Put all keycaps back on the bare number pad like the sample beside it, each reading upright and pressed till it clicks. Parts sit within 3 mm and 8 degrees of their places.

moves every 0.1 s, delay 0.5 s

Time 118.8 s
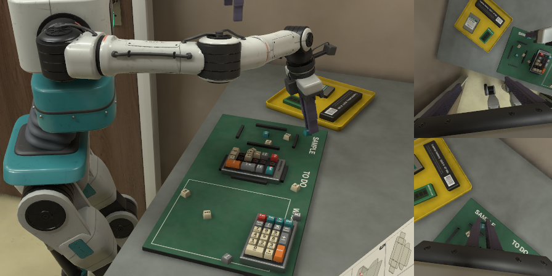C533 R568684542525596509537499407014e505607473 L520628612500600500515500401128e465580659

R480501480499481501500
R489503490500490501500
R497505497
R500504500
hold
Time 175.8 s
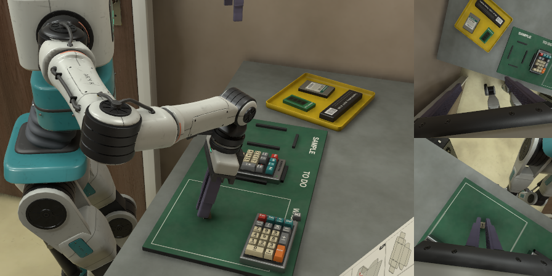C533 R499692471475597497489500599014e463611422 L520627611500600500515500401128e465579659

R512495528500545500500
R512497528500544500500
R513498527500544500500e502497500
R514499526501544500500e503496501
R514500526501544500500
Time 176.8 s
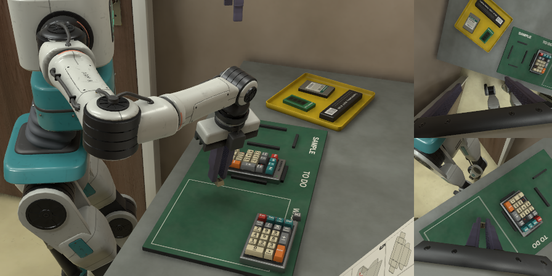C533 R508683493491597524594500534014e464610422 L520628612500600500515500401128e465580659

R514500521500545500500e527498519
R513500521500545500500
R513499521500545500500
R512500520500545500500
R511500520501545500500
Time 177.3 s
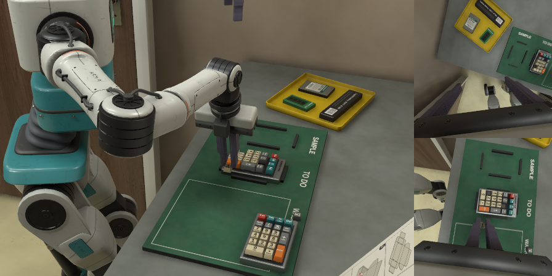C533 R516683506512597523588500453014e472611427 L520627612500600500515500401128e465580659

R510500519501542500500
R509500518500538500500e525500537
R507500514500529499500
R504500509500519499500
R501502504500509500500
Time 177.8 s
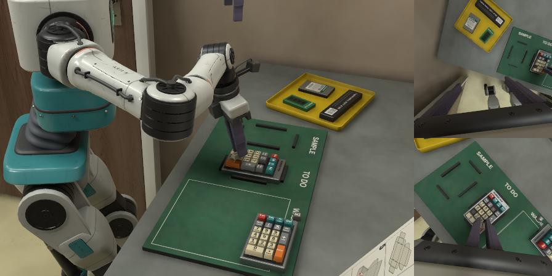C533 R523683518525597506524500403014e490612443 L520627612500600500515500401128e465580659

R500504502
hold
R500502500
hold
hold
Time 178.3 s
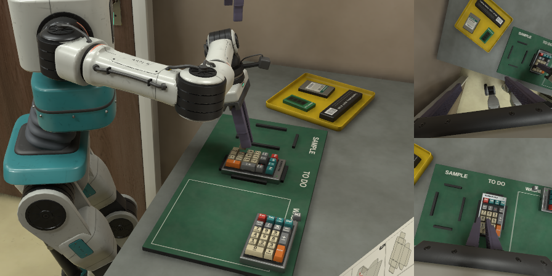C533 R527683525525597492470500405014e498612457 L520627612500600500515500401128e465580659

hold
R500504499
R500507499
R500508499
R500506500500500500510
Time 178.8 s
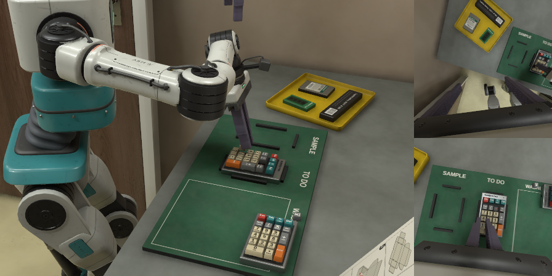C533 R527685526525597492469500405014e499613457 L520627612500600500515500401128e465580659

hold
hold
hold
hold
hold
hold
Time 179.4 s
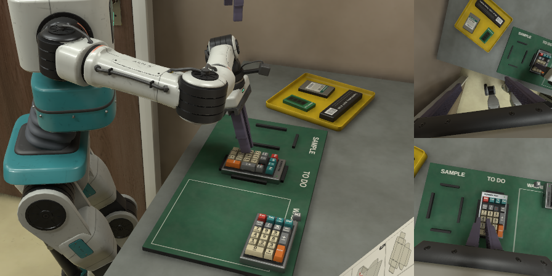C533 R527688525525597492469500405014e498614457 L520627612500600500515500401128e465580659

R500498500
R500495500
R501495500
hold
hold
R500500500
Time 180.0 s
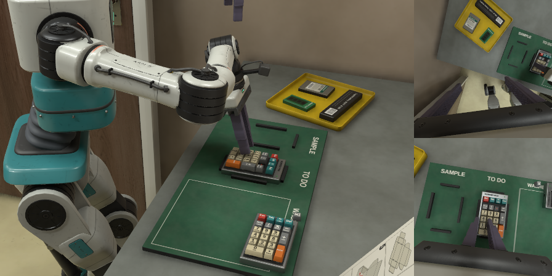C533 R527688525524597492469500405024e498614457 L520627612500600500515500401128e465580659

R500500501
R502501508
R504502514
R503506511
R501509504
R500510500
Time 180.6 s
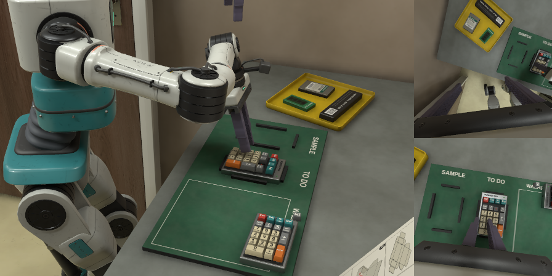C533 R527686525524597492469500405024e498614457 L520627612500600500515500401128e465580659

R500512500
R500512500
hold
hold
hold
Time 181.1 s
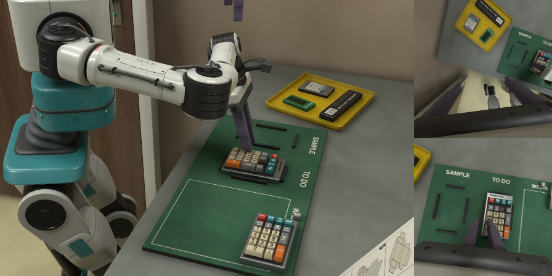C533 R528688530525596492469500405024e500615461 L520627611500600500515500401128e465580659

R500503500
R500495498
R506491487
R512491473
R518496458501498500500
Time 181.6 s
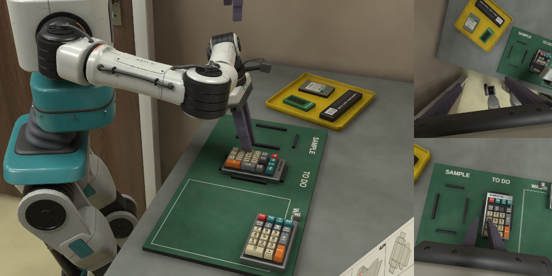C533 R528688530525596491469499405024e500615462 L519627612500600500515500401128e465580659

R523499447501497500500e475493458
R525500442500497500500
R525499441500498500500
R525500442500498500500
R525501442500497499500
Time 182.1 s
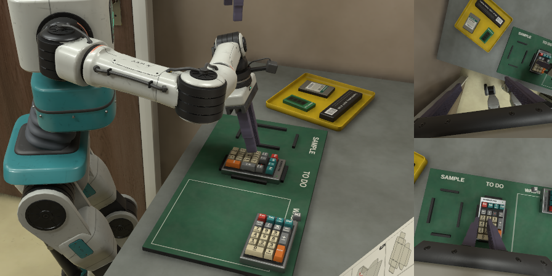C533 R533685519524597492471500404024e496613452 L520627612500600500515500401128e465580659

R524503445
R522506450499498500500
R516512464499498500500
R509515479
R504511491
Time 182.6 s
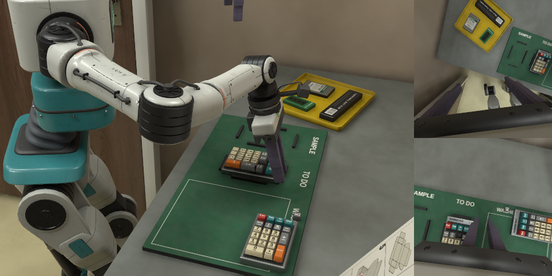C533 R547685487525597494476501403024e481612434 L520627612500600500515500401128e465580659

R501505498
hold
hold
hold
R500506500e500499500
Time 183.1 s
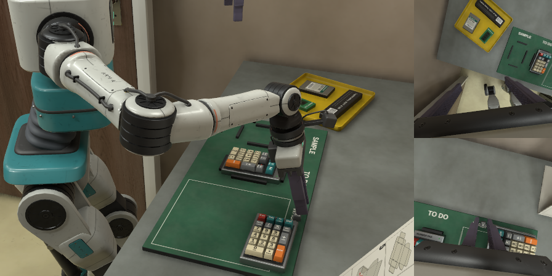C533 R554690469525597495478500402024e476613430 L520627611500600500515500401128e465580659

R499511500500500500484e500499500
R500508500
hold
hold
hold
hold
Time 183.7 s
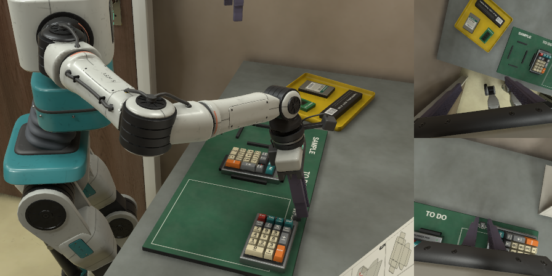C533 R554692470525597494478500403024e477613430 L520627612500600500515500401128e465580659

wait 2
R500494500
R500488500500498500500
R499485502500491500500
R499486506500482500500
R496487514500469500500
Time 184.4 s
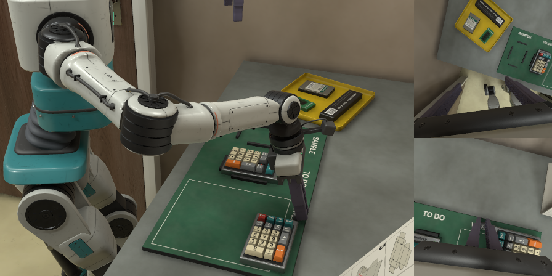C533 R554694470525597494478500403014e477613431 L520627612500600500515500401128e465580659

R493488521500459500500
R491490525500455500500
R490494527500453501500
R489497527500453501500
R488498526501453500500e507498505
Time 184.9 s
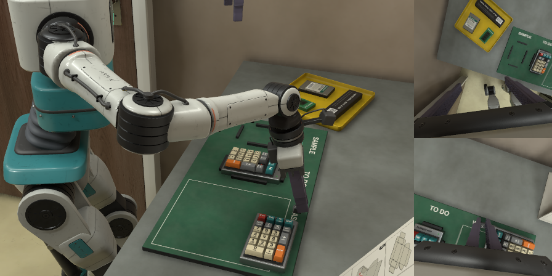C533 R553687472526597499498500400014e475611429 L520627612500600500515500401128e465580659

R487499526501453500500
R487500526500454500500
R487501525500454500500
R486500523500453500500
R486500522500453500500
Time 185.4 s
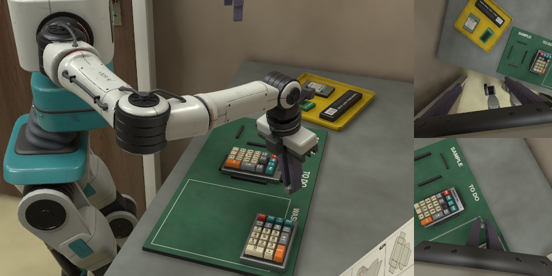C533 R548683485517597519574500433014e476611430 L520627612500600500515500401128e465580659

R487500522500454500500
R487500522500454500500
R487500521500454500500e520497525
R488500519500456499500
R490500517500460499500
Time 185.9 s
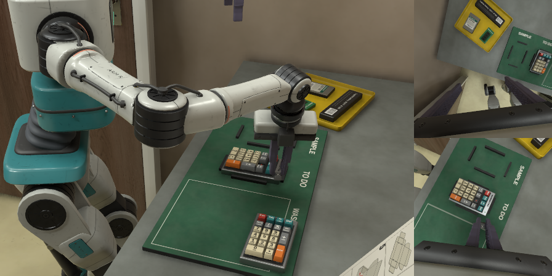C533 R541683499496597526599501515014e485613438 L520627611500600500515500401128e465580659

R493500513500470500500
R496500509500481500500
R498502505500490500500
R499504501
hold
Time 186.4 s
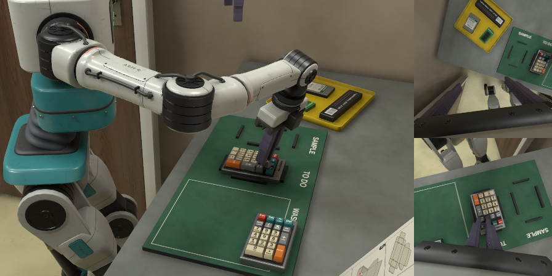C533 R534683510478597514554500584014e495613451 L520628612500600500515500401128e465580659

R500502500
hold
hold
hold
R500503500
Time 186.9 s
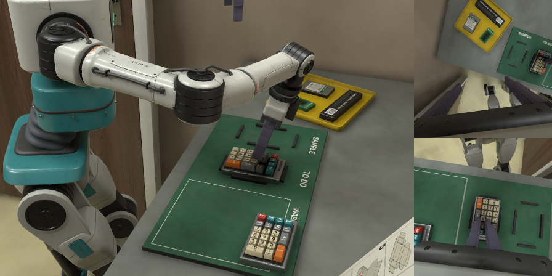C533 R532684514475597508531500595014e497613454 L520627612500600500515500401128e465580659

R500506500
R500507500
R500506500500500500510
hold
hold
hold
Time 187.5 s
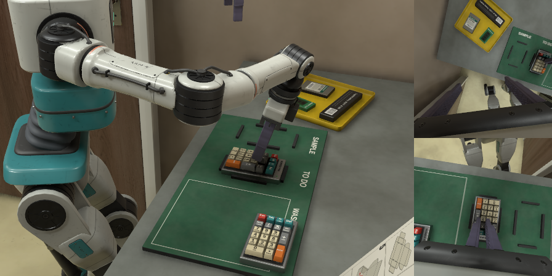C533 R532686514475597508531500595014e497614454 L520627612500600500515500401128e465580659

hold
R500497500
R500494500
hold
hold
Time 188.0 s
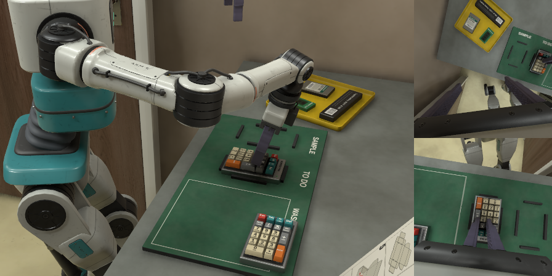C533 R532687514475597508531500595024e497615455 L520627612500600500515500401128e465580659

hold
R498501492
R496502485
R496505489
R499509496
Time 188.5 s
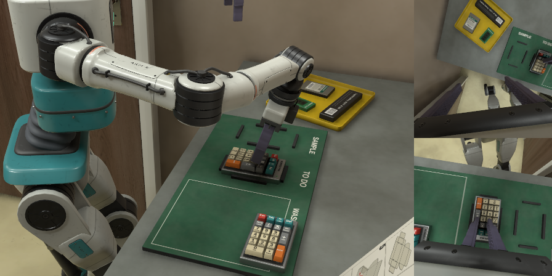C533 R532686514475597508531500595024e497614454 L520627612500600500515500401128e465580659

R500510500
R500511500
R500512499
hold
hold
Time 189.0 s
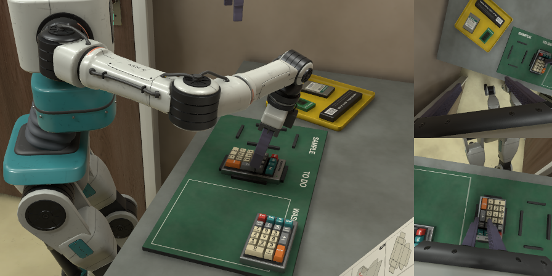C533 R531687510475597508531500595024e495615451 L520627611500600500515500401128e465580659

R500513499
R500515499
hold
hold
hold
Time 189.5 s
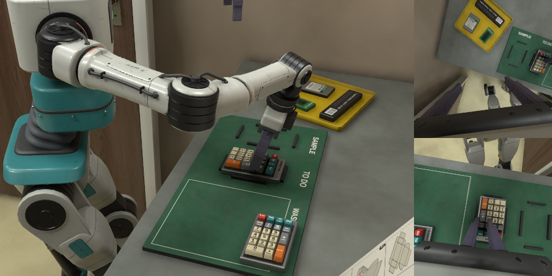C533 R531688510476597509531499595024e495615451 L519627612500600500515500401128e465580659

R500501499
R500487499499500501540
R497476499499500500540
R492471499499500499540
R488468497500500500540
R487462496500500501540
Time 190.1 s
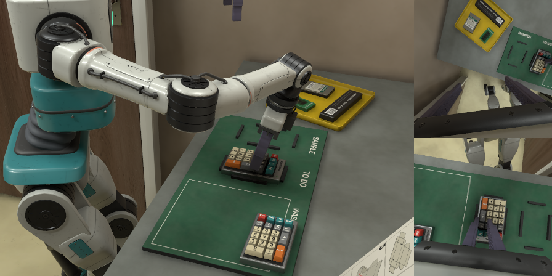C533 R531688510476597509531499595024e495615451 L519627612500600500515500401128e465580659

R487459496500500501540e494481492
R487460497500500500540
R488467497500500500540
R491475497
R495486498
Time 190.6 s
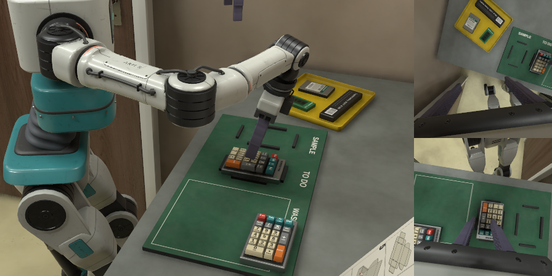C533 R527674509476597508531500595064e493609447 L520627612500600500515500401128e465580659

hold
hold
hold
hold
hold
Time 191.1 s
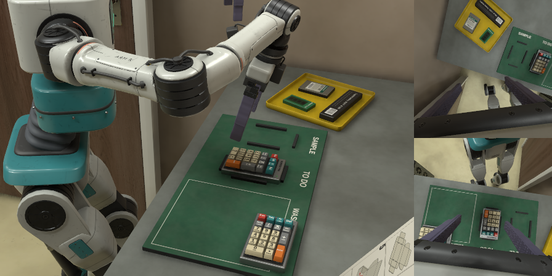C533 R521656507476597508531500595127e490602444 L520627612500600500515500401128e465580659

hold
hold
hold
hold
hold
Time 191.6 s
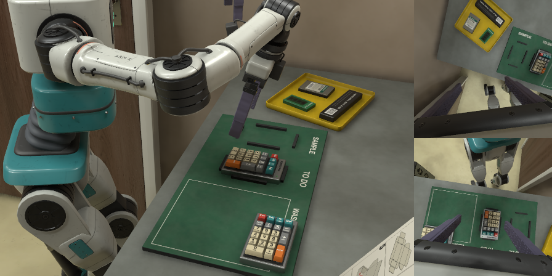C533 R521656507476597508531500595127e490602444 L520627612500600500515500401128e465580659

hold
hold
hold
hold
hold
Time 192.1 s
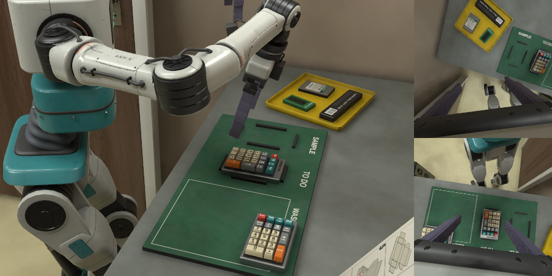C533 R521656507476597508531500595127e490602444 L520627612500600500515500401128e465580659

done
